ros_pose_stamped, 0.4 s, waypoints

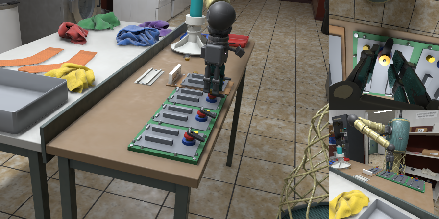R 549 -190 65, -1 0 -100, 67 74 0, 29. Camera 1073 864 515, -29 -86 -42, -95 30 5
pose: {position: {x: 0.5493, y: -0.1897, z: 0.0645}, orientation: {x: -0.359, y: -0.933, z: 0.001, w: 0.003}}
gripper: {position: 0.0289}

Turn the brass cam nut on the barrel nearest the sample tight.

pose: {position: {x: 0.5494, y: -0.1902, z: 0.0642}, orientation: {x: 0.058, y: -0.998, z: 0.001, w: 0.003}}
